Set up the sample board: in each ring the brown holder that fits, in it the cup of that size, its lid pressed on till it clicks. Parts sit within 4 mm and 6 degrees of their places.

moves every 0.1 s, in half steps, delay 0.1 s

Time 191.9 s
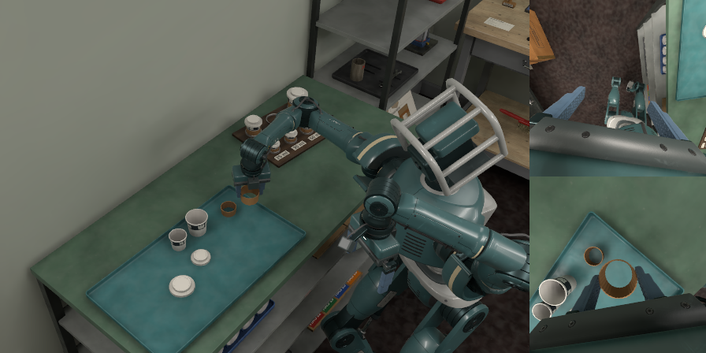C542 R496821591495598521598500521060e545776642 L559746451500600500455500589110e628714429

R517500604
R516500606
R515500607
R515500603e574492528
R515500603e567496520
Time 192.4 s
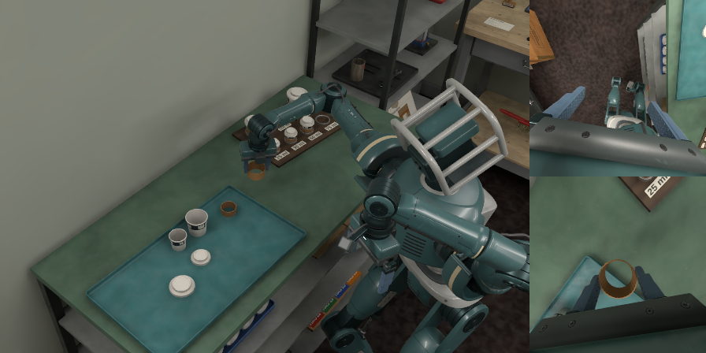C542 R501821620496598521598500521060e567772652 L559746451500600500455500589110e628714429

R515500603
R516500606
R516500606
R517500604
R517500604
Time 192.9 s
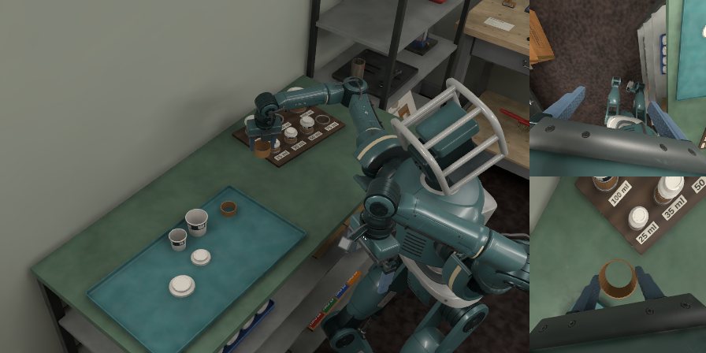C542 R506821648495598521598500521060e583769654 L559746451500600500455500589110e628714429

R517500604e531498502
R516500606e522502501
R514500605e513502501
R515500603e509502500
R516502606e500504500
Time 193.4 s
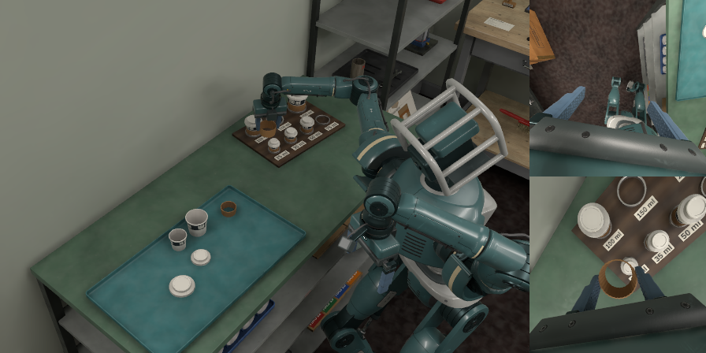C542 R510821674496598521598500521060e588769655 L559746451500600500455500589110e628714429

R516504606e491502500
R517508604e481508501
R514516600
R514530597
R512544588
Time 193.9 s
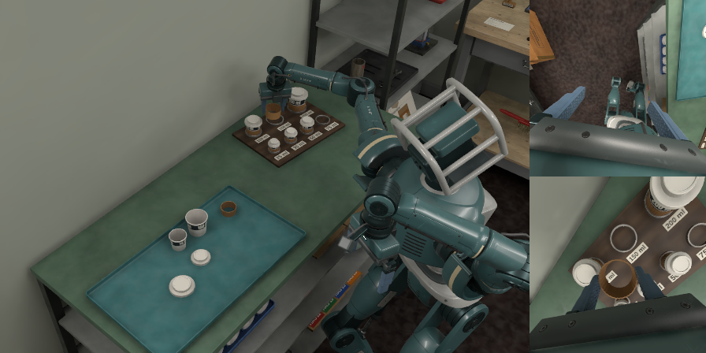C542 R516824705496598521598500521060e582771655 L560746451500600500455500590110e628714429

R507554564
R504554541
R500542521
R499528506
hold
